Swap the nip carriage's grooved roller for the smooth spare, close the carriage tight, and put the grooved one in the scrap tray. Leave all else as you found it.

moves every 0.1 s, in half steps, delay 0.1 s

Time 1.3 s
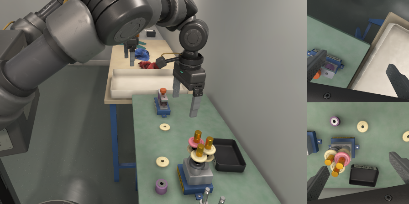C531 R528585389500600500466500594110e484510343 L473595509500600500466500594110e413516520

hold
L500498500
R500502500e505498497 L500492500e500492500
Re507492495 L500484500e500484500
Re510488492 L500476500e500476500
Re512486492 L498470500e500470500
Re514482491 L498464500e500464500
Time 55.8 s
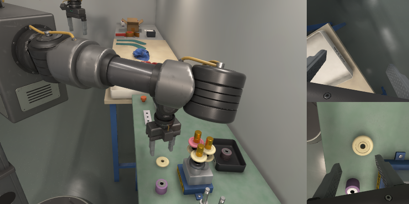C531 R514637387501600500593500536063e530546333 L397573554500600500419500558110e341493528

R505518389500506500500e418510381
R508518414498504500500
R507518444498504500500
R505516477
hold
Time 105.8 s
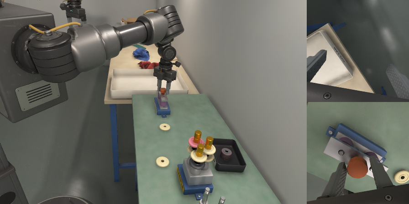C531 R520629493500600500584500445043e513534436 L397573554500600500419500558110e341493528

R500500500500374500500e502504498
R500500500500376500500
R500500498500374500500e500498500
R500500500500376500500e500500500
R498500500500384500460
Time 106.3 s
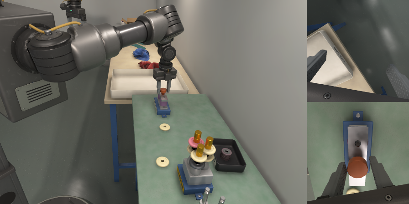C531 R520629492500600500589500546043e513533437 L397573554500600500419500558110e341493528

R500500500500418500460e500500500
R500498500500458500460
R500500500500488500466
R500500498
hold
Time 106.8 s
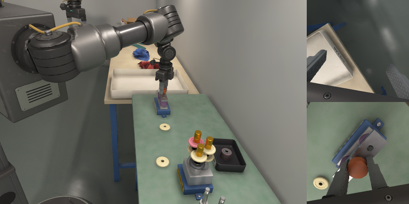C531 R520630493500600500549500587032e513533436 L397573554500600500419500558110e341493528

hold
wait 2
R500500498500544500500
R500500498500586500500
R500500498500612500500
R500500498500616500500
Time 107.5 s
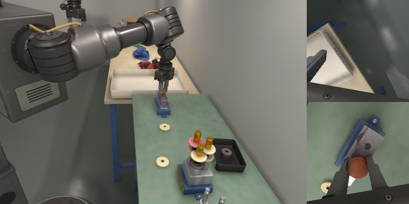C531 R520630493500600500570500572032e513535436 L397573554500600500419500558110e341493528

R500500498500618500500
R500500498500618500500
R500500498500616500500e502508498
R500500498500616500500e502498498
R500500498500616500500
